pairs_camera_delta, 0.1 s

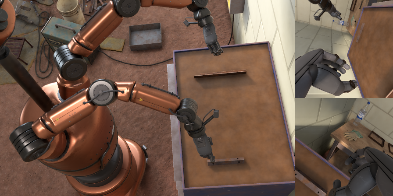R 246 200 1390, 47 33 82, 8 91 -42, 25, tips 13 14 91, 13 66 92, 5 37 62, -9 34 56. L 290 -202 1552, 54 55 64, 2 -76 64, 26, tips 13 -20 104, 18 -58 106, 3 -59 106, -10 -59 102. Camera 1518, -13 -45 -88

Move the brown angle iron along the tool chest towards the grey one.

R: position x=+10 y=-3 z=+6 rotation rx=-1.7 ry=-1.8 rz=+4.0 grip=+1 thumb thumb_x=+0 thumb_y=-1 thumb_z=+0 index index_x=-1 index_y=+0 index_z=+0 middle middle_x=+0 middle_y=+0 middle_z=+0 ring ring_x=+0 ring_y=+0 ring_z=+0 | L: position x=+19 y=+6 z=+0 rotation rx=+6.8 ry=+4.5 rz=+0.1 grip=-1 thumb thumb_x=+0 thumb_y=+0 thumb_z=+1 index index_x=+0 index_y=+0 index_z=+0 middle middle_x=+0 middle_y=+0 middle_z=+0 ring ring_x=+0 ring_y=+0 ring_z=+0
